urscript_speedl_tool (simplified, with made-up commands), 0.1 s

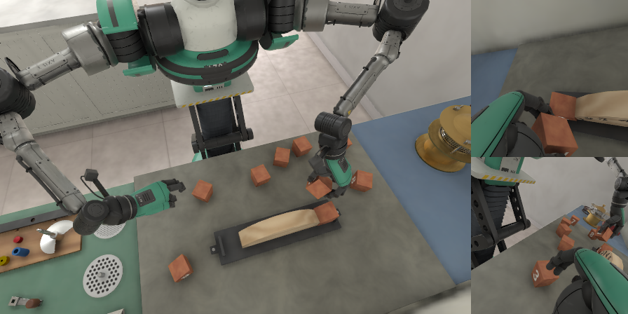R -212 637 243, 5 97 26, 86 -17 48, 77, tips 15 1 124, 24 93 126, 6 93 125, -10 40 66, -21 39 60. L 248 635 268, -25 97 4, -78 -22 59, 44, tips 14 -15 124, 24 -73 125, 7 -74 126, -10 -43 56, -22 -42 51. Base. Camera 759, -1 86 51, 100 1 0

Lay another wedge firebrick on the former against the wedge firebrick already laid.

right: speedl(in_tool([-0.014, 0.058, 0.024, -0.27, 0.06, 0.67]), a=5)
right: rq_move(51)
right: set_thumb([0.000, 0.000, 0.000])
right: set_index([0.000, 0.000, 0.000])
right: set_middle([0.000, 0.000, 0.000])
right: set_ring([0.000, 0.000, 0.000])
right: set_little([0.000, 0.000, 0.000])
left: speedl(in_tool([0.030, -0.061, -0.022, 0.09, 0.27, 0.71]), a=5)
left: rq_move(177)
left: set_thumb([0.000, 0.000, 0.000])
left: set_index([0.000, 0.000, 0.000])
left: set_middle([0.000, 0.000, 0.000])
left: set_ring([0.000, 0.000, 0.000])
left: set_little([0.000, 0.000, 0.000])
set_base([0.000, 0.000, 0.00])
